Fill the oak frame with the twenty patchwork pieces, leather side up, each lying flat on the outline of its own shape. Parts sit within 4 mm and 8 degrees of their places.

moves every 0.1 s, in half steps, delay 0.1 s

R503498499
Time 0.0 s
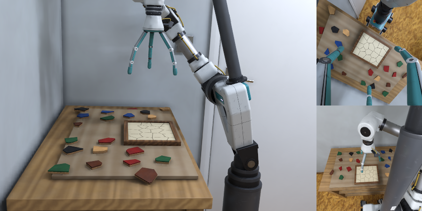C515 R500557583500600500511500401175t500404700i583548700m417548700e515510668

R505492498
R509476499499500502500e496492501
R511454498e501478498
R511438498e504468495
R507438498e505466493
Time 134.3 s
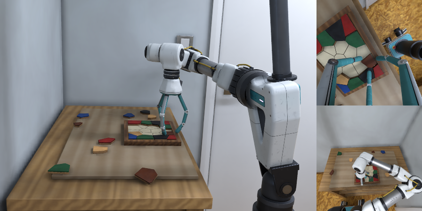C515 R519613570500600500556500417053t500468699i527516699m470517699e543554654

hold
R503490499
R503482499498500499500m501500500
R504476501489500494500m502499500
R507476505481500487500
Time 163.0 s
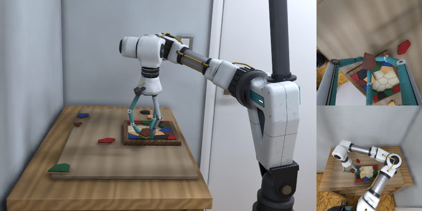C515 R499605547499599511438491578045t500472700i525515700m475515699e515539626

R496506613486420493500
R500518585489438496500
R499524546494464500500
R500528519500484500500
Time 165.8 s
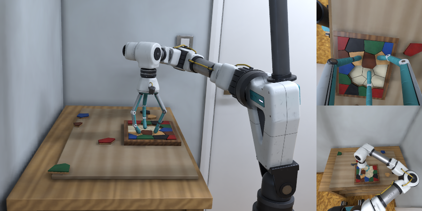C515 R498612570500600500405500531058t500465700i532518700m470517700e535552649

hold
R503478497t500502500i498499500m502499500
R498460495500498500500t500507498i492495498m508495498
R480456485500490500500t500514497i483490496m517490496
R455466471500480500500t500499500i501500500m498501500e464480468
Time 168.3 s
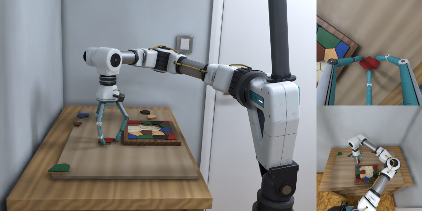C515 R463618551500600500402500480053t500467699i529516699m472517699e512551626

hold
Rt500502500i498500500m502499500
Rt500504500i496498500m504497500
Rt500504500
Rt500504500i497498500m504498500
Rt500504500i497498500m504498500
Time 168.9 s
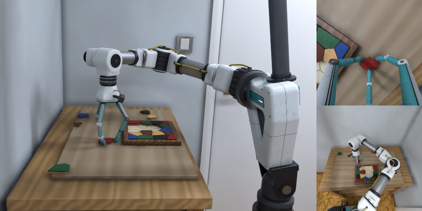C515 R464618551500600500402500480046t500471699i525515699m475514699e512552626

Rt500504500i497498500m504498500
Rt500501500i499500500m502499500
Rt500503499i495498499m506497498
R503494499
R503476499t500504499i494497499m506496498
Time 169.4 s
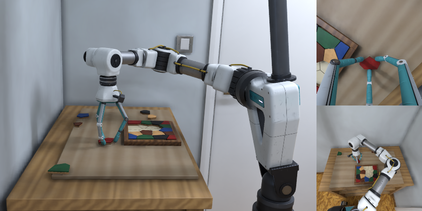C515 R464618551500600500402500480042t500473699i524514699m477514699e512552626

R504456499500502500500
R511440506502516501500
R521440514502536501500
R534452523500562500500
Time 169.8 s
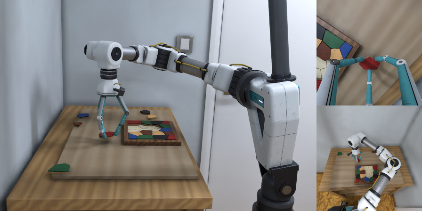C515 R464610552500600500401500485041t500473699i524513699m477513699e512549626

R548470532500582500500e535484540
R553484537500594500500
R554492538501598498500
R554496538501598498500
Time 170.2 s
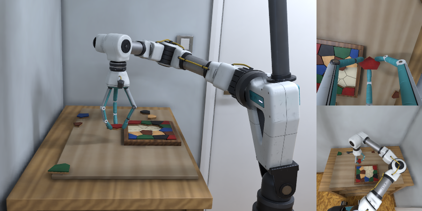C515 R472605558499600500406499534041t500473699i524513699m477513699e517546632

R554500538501598498500
R554498538500598500500
R554496538500598500500e548504544
R554496538501598498500e552502546
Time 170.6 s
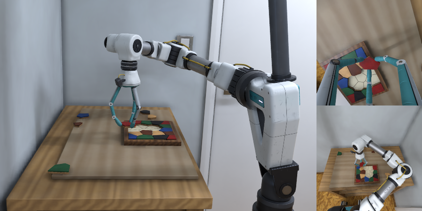C515 R482606565500600500443500582041t500473699i524513699m477513699e525547640

R556498539501598498500e549506541
R554498538501598498500e554510544
R554498538501600498500
R554498538502600501500
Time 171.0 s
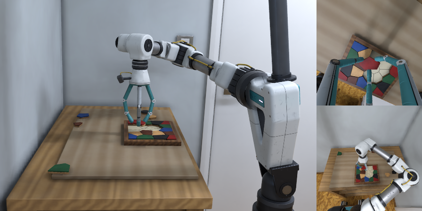C515 R491606573500600500500500600041t500473699i524513699m477513699e534547647

R555498536502598501500
R555498536500598500500
R553498536501596498500
R544506530501582498500
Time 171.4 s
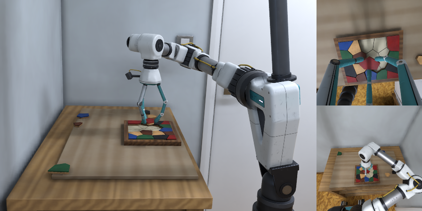C515 R501606580500600500558501582041t500473699i524513699m477513699e543550654

R534518523501562498500
R521526512500536500500
R511528504
R504520499
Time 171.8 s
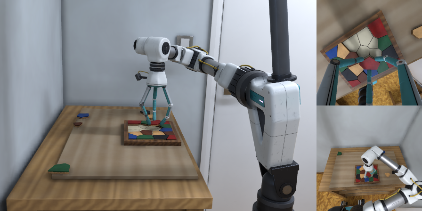C515 R506609584500600499583500556041t500473699i524513699m477513699e550554658

Re507500505
hold
hold
hold
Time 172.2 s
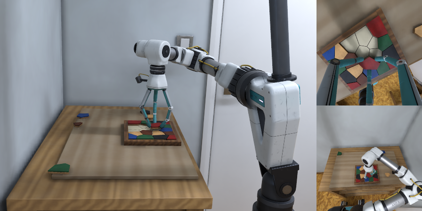C515 R506611584500600500583500556041t500473699i524513699m477513699e551554659

R504498495500502500500
R505498493
R505500493
R503502497
R503504499
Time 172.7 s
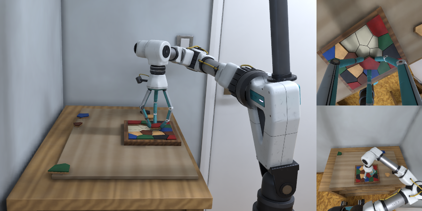C515 R507611583500600500583500555041t500473699i524513699m477513699e551554658

R503504499
hold
hold
hold
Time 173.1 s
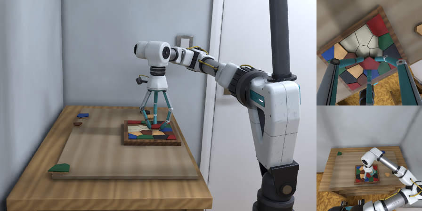C515 R507613583500600500583500555041t500473699i524513699m477513699e551554658

Rt500503500i496499499m504497499
Rt500501500i499500500m501499500
Rt500499500i501500500m499500500
Rt500499500i501500500m499501500
Rt500498500i502501500m499501500
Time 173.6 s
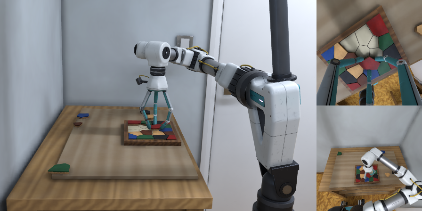C515 R507613583500600500583500555043t500473699i524514699m476514700e551554658

Rt500497500i502502500m498501500
Rt500495500i504503500m496503500
hold
hold
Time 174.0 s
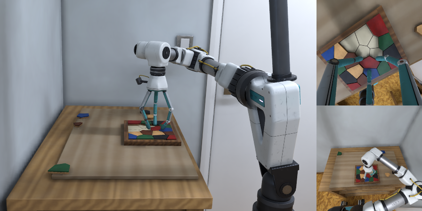C515 R507613583500600500583500555050t500469699i527516700m473515700e551554658

Rt500499500m499500500
Rm499500500
hold
hold
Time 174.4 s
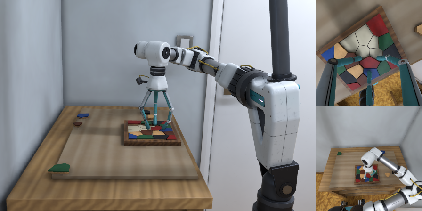C515 R507613583500600500583500555055t500466699i529517700m471517700e551554658

R503478497t500496500i503502500m497502500
R500460494
R487456476502506501500
R469466455502510501500
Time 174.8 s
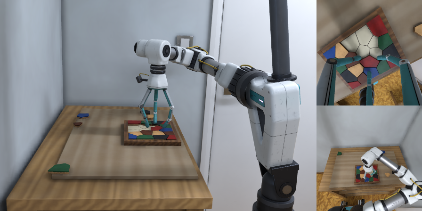C515 R507610583500600500583500555060t500463699i531518699m469518700e551553658

R448480425500516500500e421464453
R431490402500522500500i501500500e400458433
R421496386500526500500e396458417
R418498382500526500500e395464406
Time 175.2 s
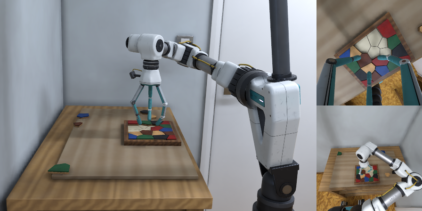C515 R498605572500600500588500548062t500463699i532519699m468519700e537547650

R418498382499526502500e405472403
R420498383499526502500e414476400
R419498385499526502500
R418498382499526502500
